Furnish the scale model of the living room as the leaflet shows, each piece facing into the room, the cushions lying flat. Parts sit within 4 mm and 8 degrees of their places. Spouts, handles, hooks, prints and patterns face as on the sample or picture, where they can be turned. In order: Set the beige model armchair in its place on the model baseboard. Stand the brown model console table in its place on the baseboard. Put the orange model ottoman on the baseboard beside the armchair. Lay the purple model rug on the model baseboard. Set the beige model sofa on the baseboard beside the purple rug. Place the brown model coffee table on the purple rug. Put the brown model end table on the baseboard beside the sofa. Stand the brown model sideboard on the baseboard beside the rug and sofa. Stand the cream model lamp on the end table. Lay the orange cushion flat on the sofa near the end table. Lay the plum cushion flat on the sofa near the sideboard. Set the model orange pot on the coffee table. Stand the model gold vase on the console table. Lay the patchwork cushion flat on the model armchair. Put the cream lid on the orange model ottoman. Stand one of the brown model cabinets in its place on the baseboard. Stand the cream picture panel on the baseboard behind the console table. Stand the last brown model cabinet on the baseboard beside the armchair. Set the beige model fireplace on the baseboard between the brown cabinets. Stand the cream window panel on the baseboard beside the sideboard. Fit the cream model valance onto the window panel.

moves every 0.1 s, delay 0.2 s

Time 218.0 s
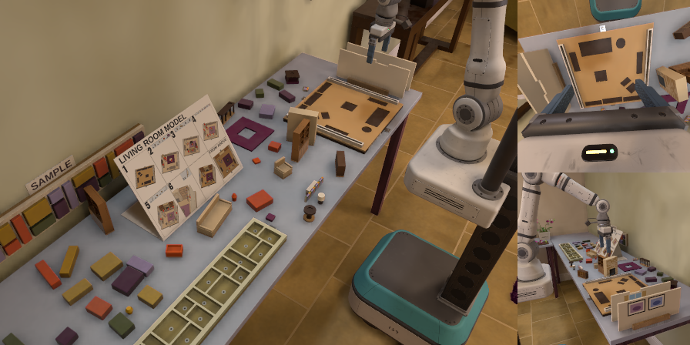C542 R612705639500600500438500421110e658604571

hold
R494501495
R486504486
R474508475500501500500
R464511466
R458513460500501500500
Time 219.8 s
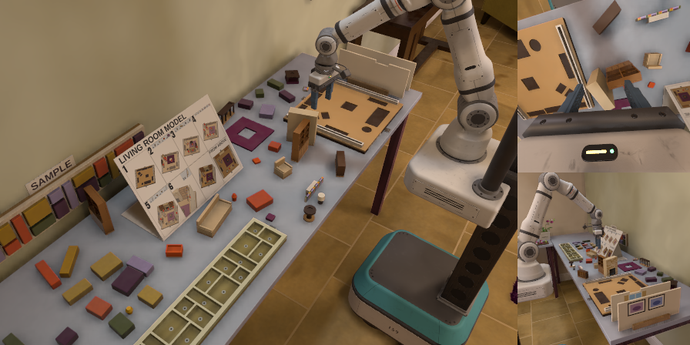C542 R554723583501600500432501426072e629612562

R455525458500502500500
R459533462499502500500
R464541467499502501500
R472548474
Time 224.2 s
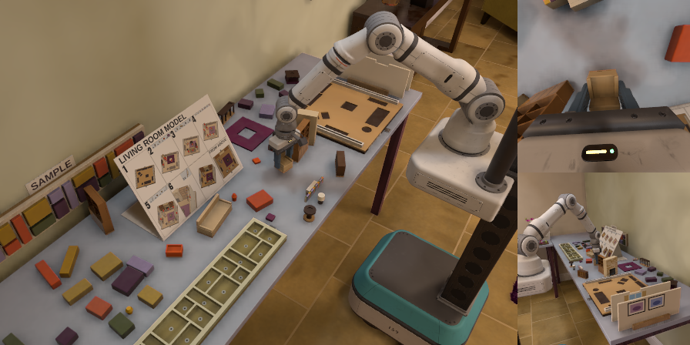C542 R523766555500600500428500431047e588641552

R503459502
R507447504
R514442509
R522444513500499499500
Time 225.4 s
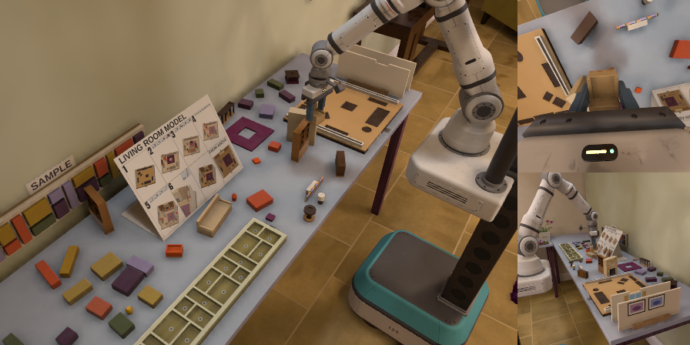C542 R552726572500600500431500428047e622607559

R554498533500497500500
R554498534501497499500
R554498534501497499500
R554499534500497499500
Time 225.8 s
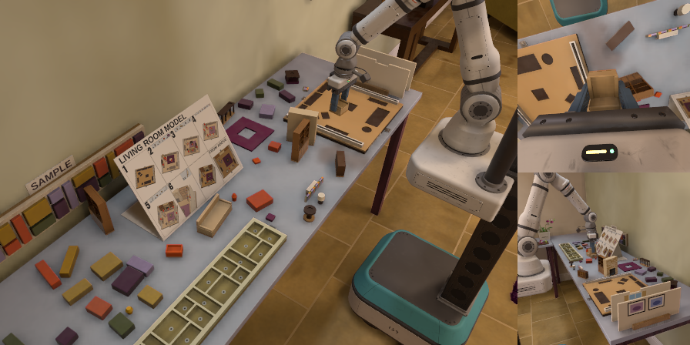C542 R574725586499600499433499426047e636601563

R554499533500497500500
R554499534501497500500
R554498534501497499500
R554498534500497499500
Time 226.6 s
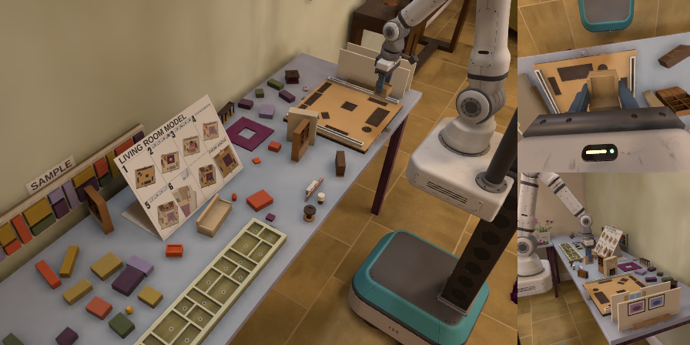C542 R621724615500600499440499420047e660595567

R555499535501497499500
R555499535500497499500
R554499535500497499500
R554499535
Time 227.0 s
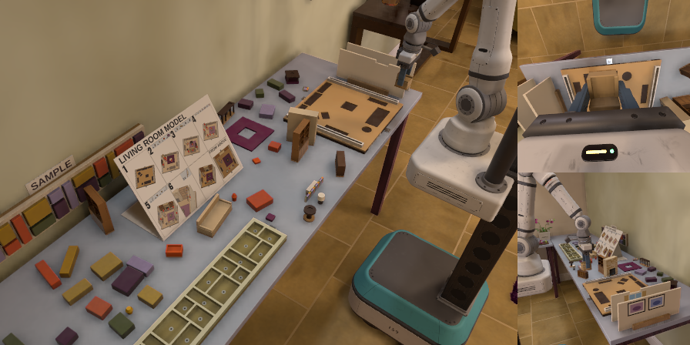C542 R643723628500600500443500418047e666596572

R555499535501498499500
R555499535501498499500
R555500535500497499500
R554502535
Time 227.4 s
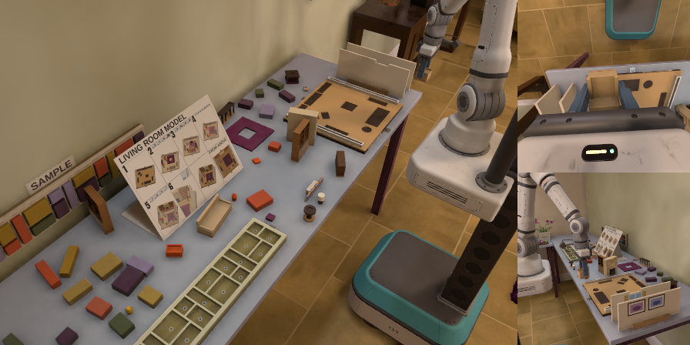C542 R665723642500600500446500416047e672598579

R552504534500498500500
R547506531
R536509523
R523512515501499499500
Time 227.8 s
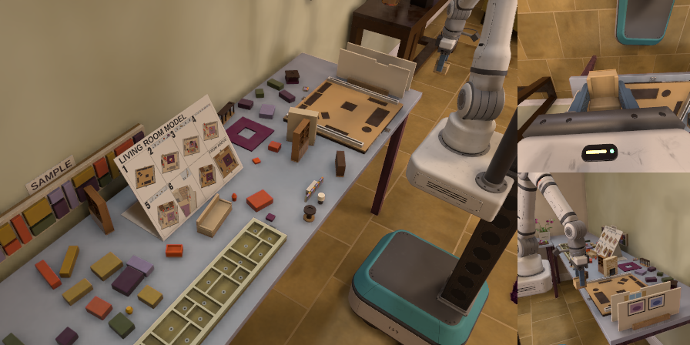C542 R684723654500600499448499415047e678601587

R511509508
hold
hold
hold
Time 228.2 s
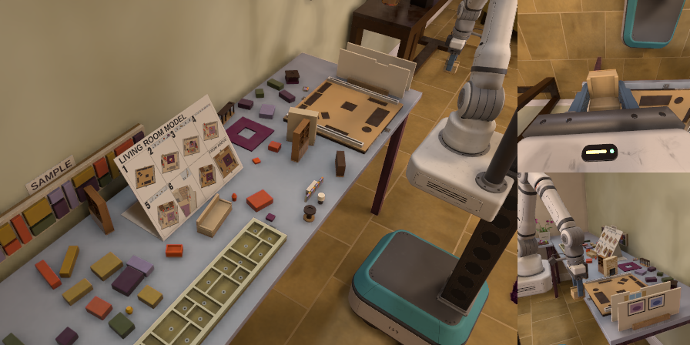C542 R695727661500600500449500414047e683605595

B500500502
B502500507
B503500516
B505500529
B506500541
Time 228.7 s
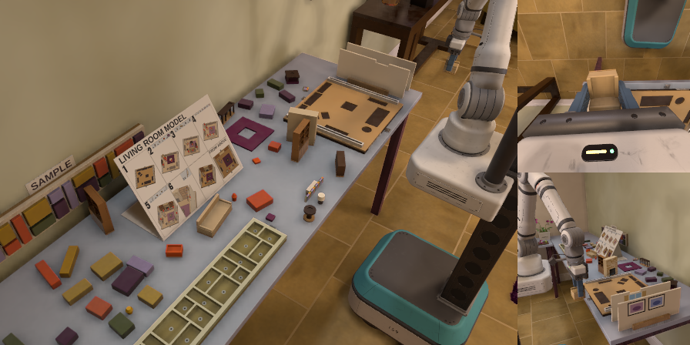C542 R695727661500600500449500414047e682605595

R499499500 B508500552
B510501562
R499500500 B512501573
B513501582
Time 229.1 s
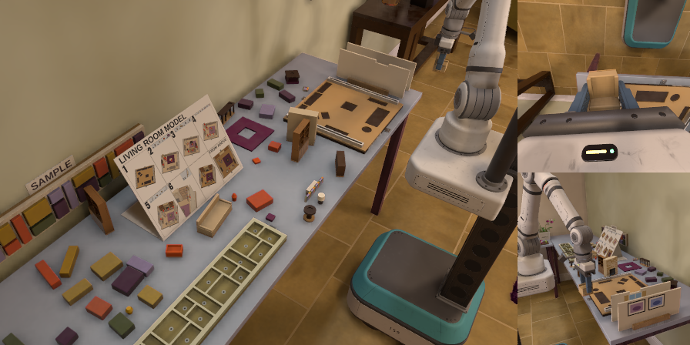C542 R682727663500600500456500410047e677605596

B514501591
R500499500 B516502600
B516503607
R499500500 B516502613
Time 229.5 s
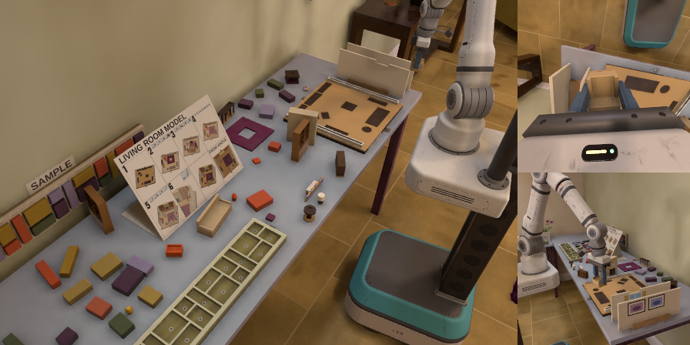C542 R654727664500600500474500403047e659605597

B517505616
B519507615
R497499498 B516504615
B516505616
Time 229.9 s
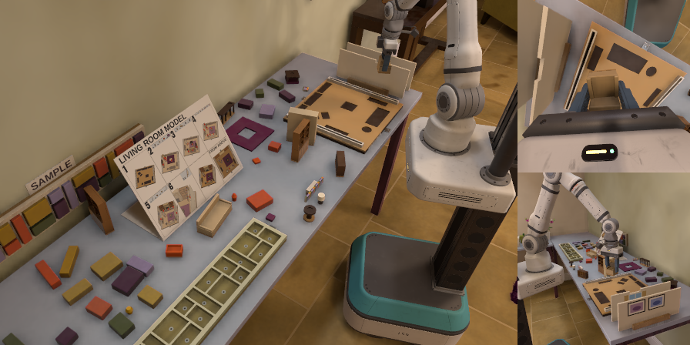C542 R617727656501600501498501400047e639605593

B521512603
B520508591
B517503585
B517509578
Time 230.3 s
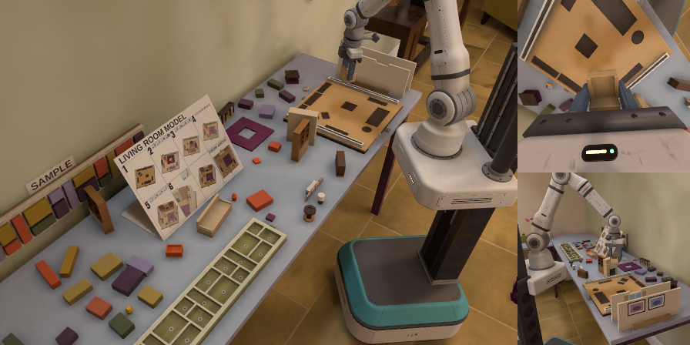C542 R579727635501600502528501404047e619605583

B516510572
B513508574
B513511570
R500500499 B513513558
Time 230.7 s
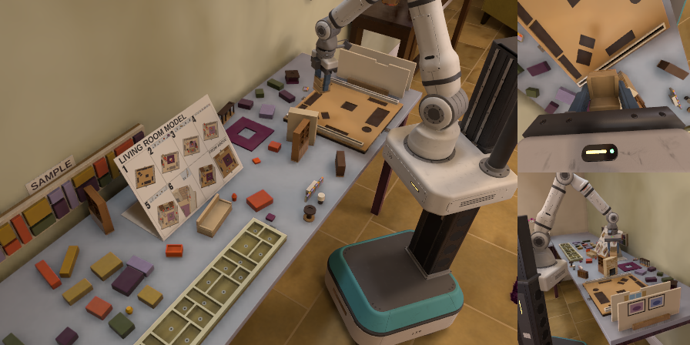C542 R557727618500600501546501411047e609605575

B509510550
R503500506 B508511547
B507514536
B503513528
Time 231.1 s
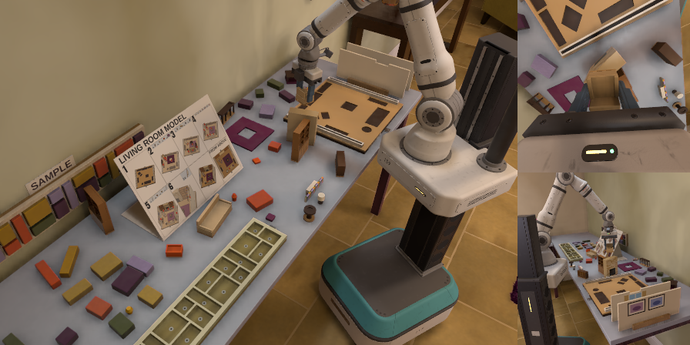C542 R540727599500600500561500421047e597605562

B501513523
B500514515
R500500499 B499514506
B500514494
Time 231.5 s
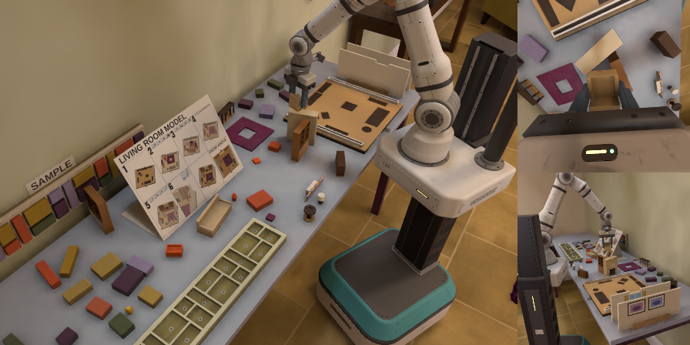C542 R535727591500600500565500424047e594605558

B505514479
B510514460
B514513437
R500500501 B518512413
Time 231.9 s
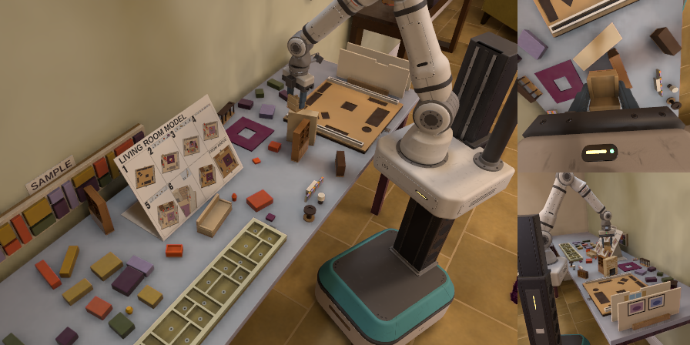C542 R533727590500600501565501424047e591605557

R502499503 B521510393
R500500502500501500500 B524508378
B526507368
B528505361
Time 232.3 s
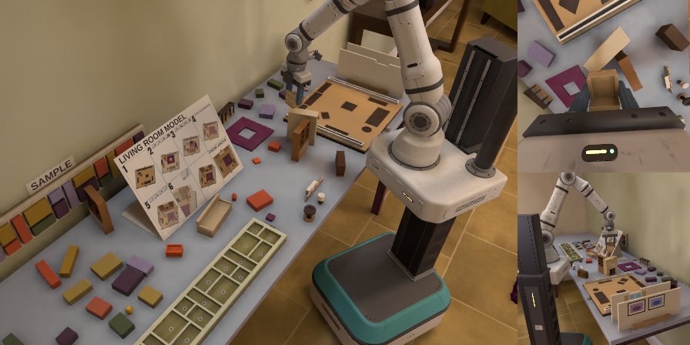C542 R533727599500600501556501417047e588605558

R501499500 B529503360
B528502360
B526501365
R501500500 B524499375
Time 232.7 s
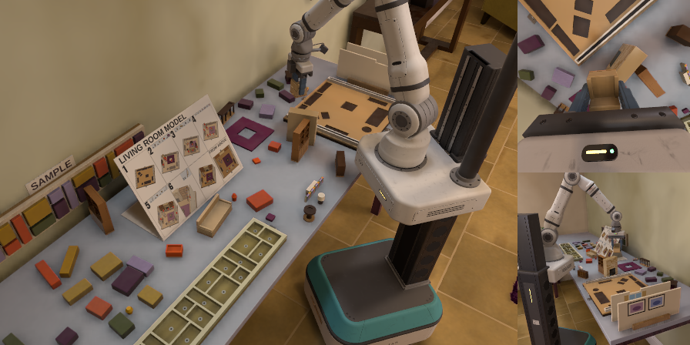C542 R539727616500600501537501407047e583605565

B523496390
B518497407
R500498498 B513497426
B508494452
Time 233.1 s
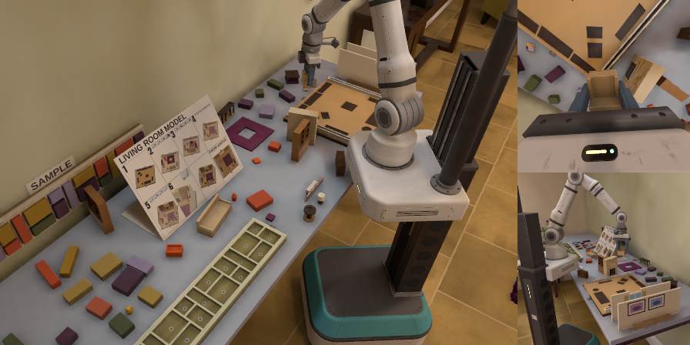C542 R550728632501600500515500401047e582605572

R497501501
hold
R501499498500499500500
R499500500
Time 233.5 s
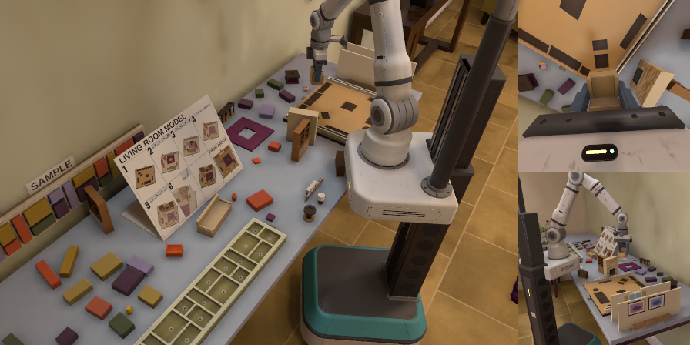C542 R557727637500600500506500400047e584605575

hold
hold
hold
hold
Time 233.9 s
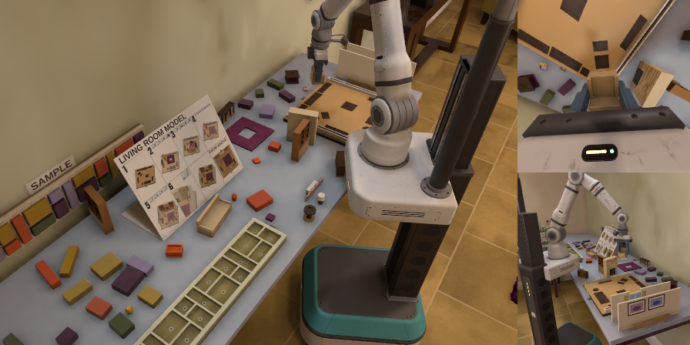C542 R558727637501600500506500400047e584605576

hold
hold
R500509500 B500500500
R500521501
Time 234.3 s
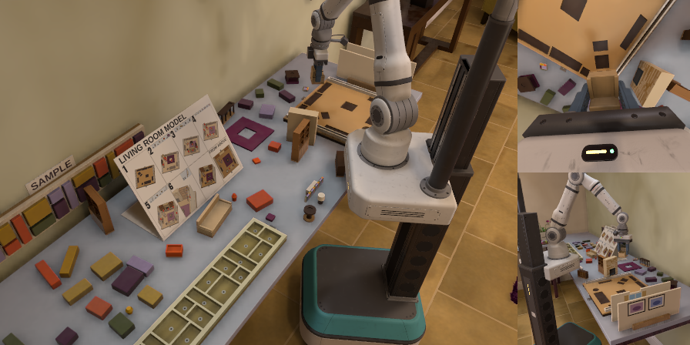C542 R557727638500600500506500400047e584605576

R499535502
R501544502
R502551501
R500553501
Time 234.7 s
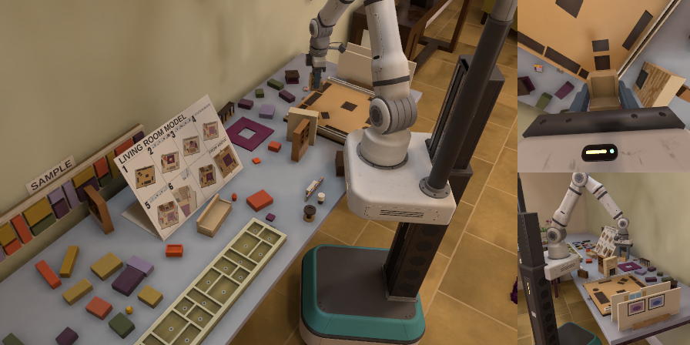C542 R557740638500600500506500400047e580610584

R499551502500499501500
R500545502
R501535501
R500524501
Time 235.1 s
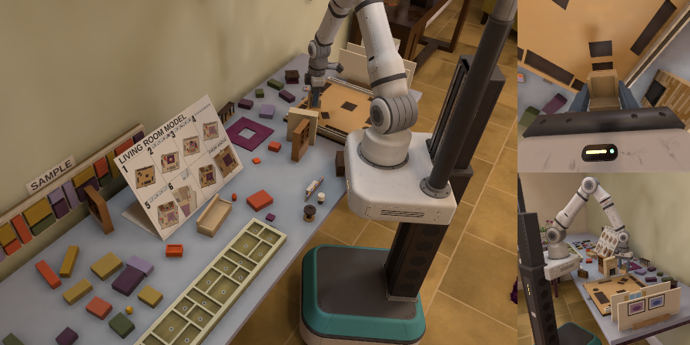C542 R557761639500600500506500400047e575622597

R500512500
R500504500
hold
hold
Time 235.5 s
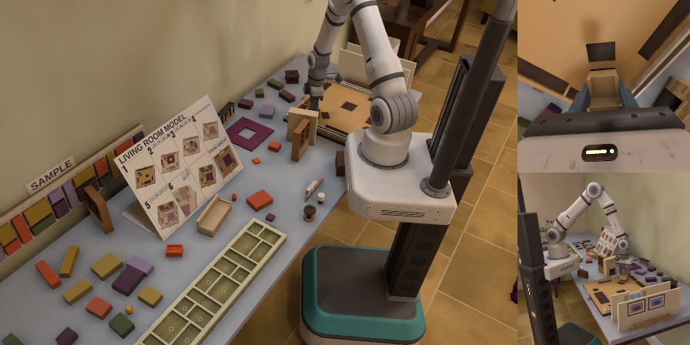C542 R558767639500600500507500400047e574626601

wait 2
R499501500
R499503500
R499505500
R500506500
R500506500
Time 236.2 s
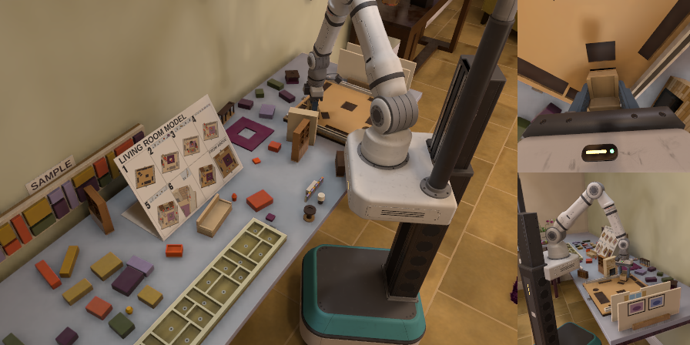C542 R557768639500600500507500400047e573627602

R500505500
R500504499
hold
hold
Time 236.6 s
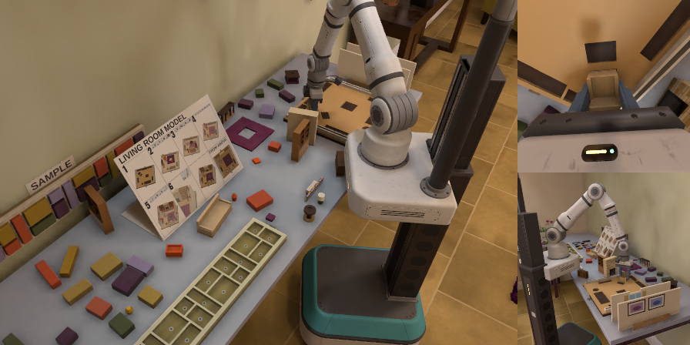C542 R557770639500600500507500400047e573628603

hold
R500500500500500500513
hold
hold
hold
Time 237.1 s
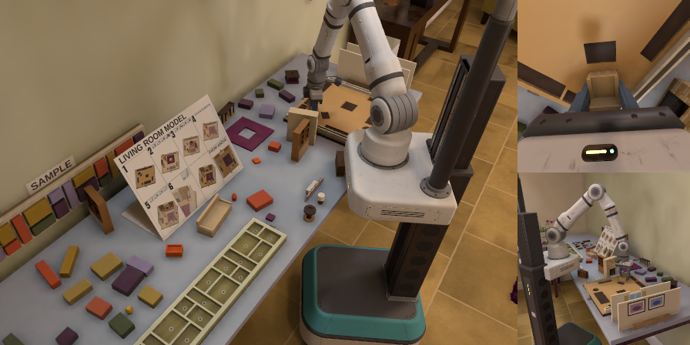C542 R557771639500600500507500400047e573628603

hold
hold
R500488500
R500474500
R496459500
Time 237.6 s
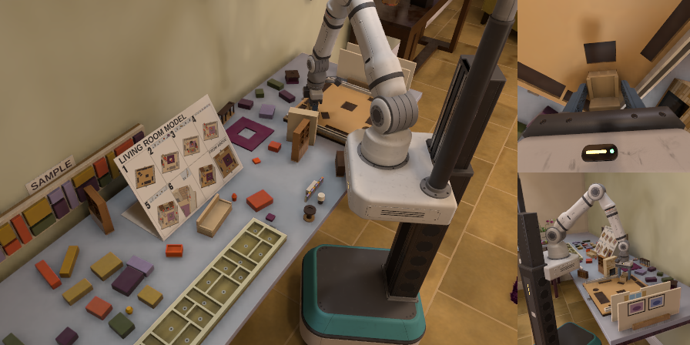C542 R557771639500600500507500400060e573629603

R489453499500502500490
R472464497500512500500
R457481495500523500500
R451495494499530499500
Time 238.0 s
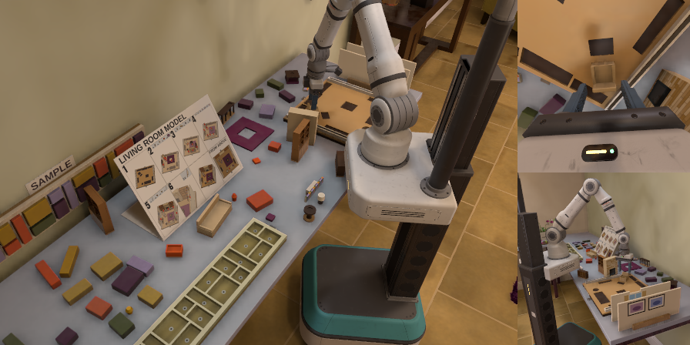C542 R555757639500600501506501400060e575619594

R454500495499532500500
R459502495500532500500
R461502495500533500500
R462502495500533500500
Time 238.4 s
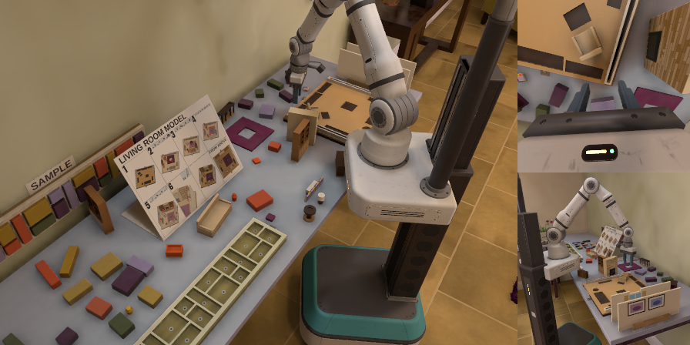C542 R535752637500600500463500407050e564620589

R463502496500533500500
R465502496500532500500
R465502496500532501500
R465502496500533501500
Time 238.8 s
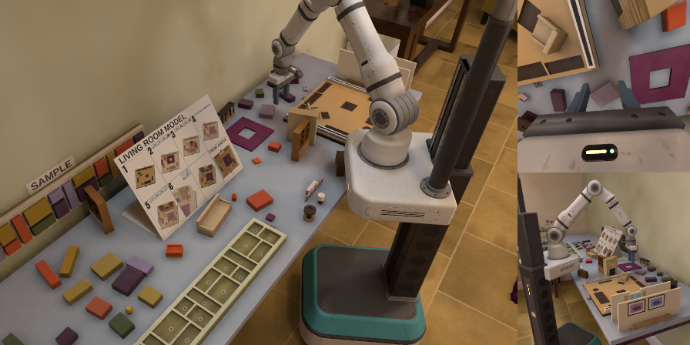C542 R522753635501600500429501429050e558623588

R464501496500533500500
R464501496500533500500
R462502495500532500500
R461502495500532500500
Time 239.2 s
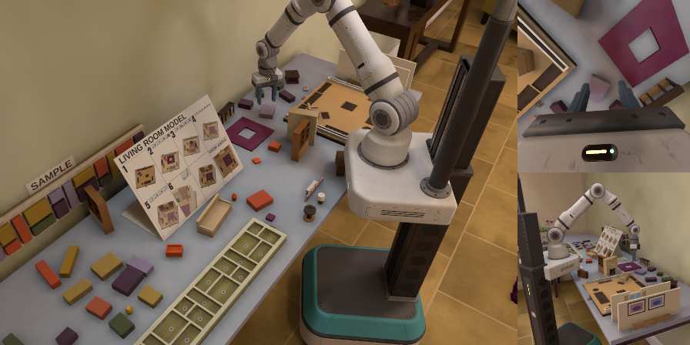C542 R505753633501600500404500474050e548629587

R460502495500532500500
R461502496501529501500
R463502496501525501500
R466502496500520500500
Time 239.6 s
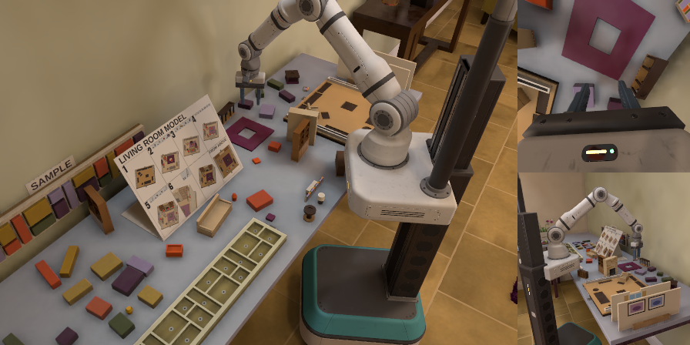C542 R491754631501600500401501513050e542633586

R467503497500515500500
R468506499500508501500
R469509501500503501500
R474511503
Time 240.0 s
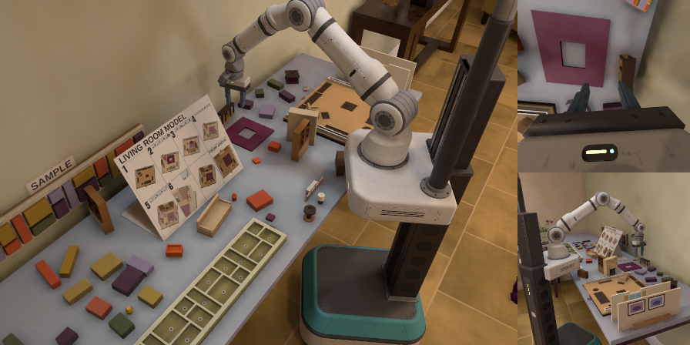C542 R475755630500600500410500543050e533643584

R479512504
R489508503
R496503501
hold
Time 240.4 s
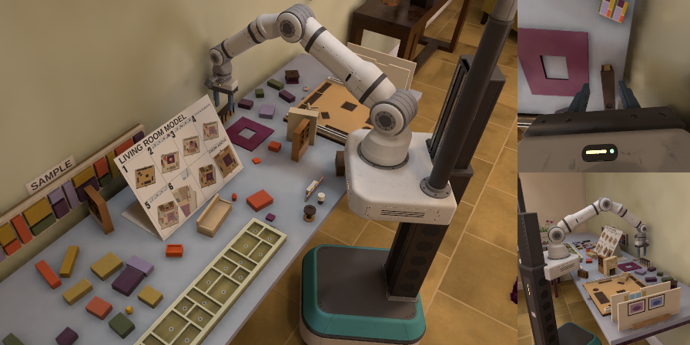C542 R465760631500600500410500544050e528652585

hold
R500504501
R501508502500501500500
R501514501
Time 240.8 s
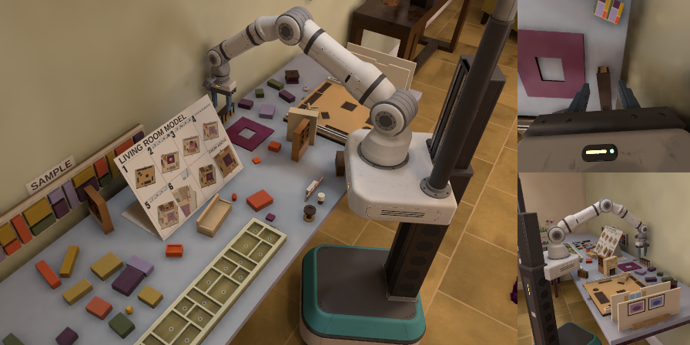C542 R464760631500600500410500544050e528652586

R500517501
R500517500
R500513500
R500507500
